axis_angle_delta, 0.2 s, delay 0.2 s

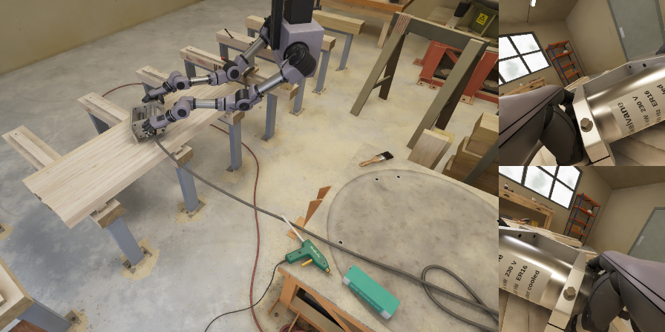R 785 -84 203, 34 27 -90, 94 -4 35, 70, tips 9 6 124, 25 92 126, 5 91 125, -15 89 122, -36 85 110. L 782 110 197, 39 -19 -90, -92 -11 -37, 66, tips 11 -8 124, 24 -90 125, 5 -87 125, -14 -80 122, -36 -86 110. Base. Camera 545 1362 1153, -15 -67 -73, -97 22 0

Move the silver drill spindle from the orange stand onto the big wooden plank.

right position: 0.3 1.4 -2.2; rotation: 0.05 0.63 0.77 3.1; gripper: 5.3; thumb: 1.0 4.5 -1.0; index: -0.1 -1.7 0.0; middle: 0.0 -1.6 -0.2; ring: 0.0 -0.6 0.0; little: 0.0 0.1 -0.1
left position: 0.6 -1.6 -1.7; rotation: -0.04 0.54 -0.84 3.5; gripper: 4.8; thumb: 0.7 -4.9 -1.3; index: -0.2 2.2 -0.1; middle: 0.0 1.9 -0.3; ring: 0.0 0.0 0.0; little: 0.0 -0.1 0.0
base: 0.0 0.0 0.0
